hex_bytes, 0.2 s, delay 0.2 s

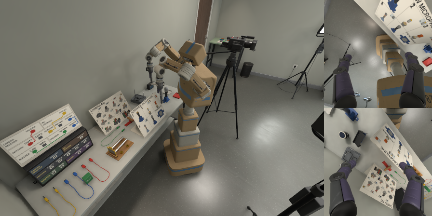R -114 745 1376, 0 100 1, 17 0 -99, 106, tips 0 -62 146, 0 61 147. L -20 721 1043, 0 100 0, -20 0 98, 126, tips 0 75 146, 0 -74 147. Base. Camera 2033, 0 63 78, 100 0 0

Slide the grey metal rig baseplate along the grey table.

7B472E8C98037EB8765EC80083F7FE8007A47FD800800800800800800000800800800800800800800800800
